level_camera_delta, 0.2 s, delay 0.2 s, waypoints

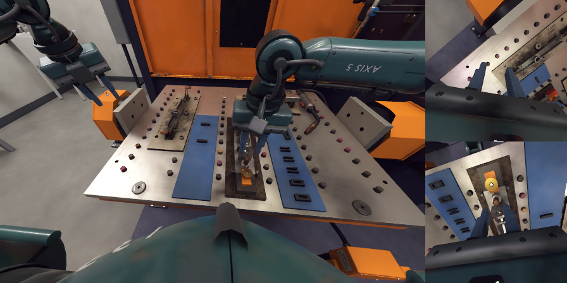R 97 269 247, -1 100 0, -99 -1 13, 29. L -303 196 375, 3 96 27, 81 -18 56, 38. Base. Head 5 45. Camera 383, 0 71 71, 100 0 0

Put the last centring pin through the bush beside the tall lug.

R542494575500594499500 L500500500500500500500 B500500500 E499500
